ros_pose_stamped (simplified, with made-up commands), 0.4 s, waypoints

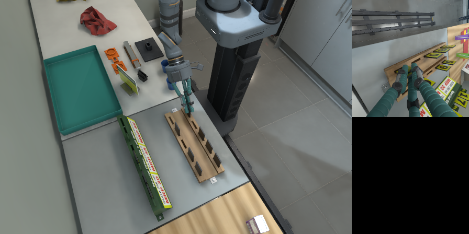R 355 298 911, 0 64 -77, -50 67 55, 11. Camera 632 765 1722, -22 -48 -85, -91 42 0
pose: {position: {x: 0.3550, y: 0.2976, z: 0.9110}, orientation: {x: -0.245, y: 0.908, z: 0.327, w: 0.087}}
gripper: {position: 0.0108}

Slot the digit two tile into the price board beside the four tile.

pose: {position: {x: 0.3550, y: 0.2975, z: 0.9145}, orientation: {x: -0.245, y: 0.908, z: 0.327, w: 0.088}}
gripper: {position: 0.0000}
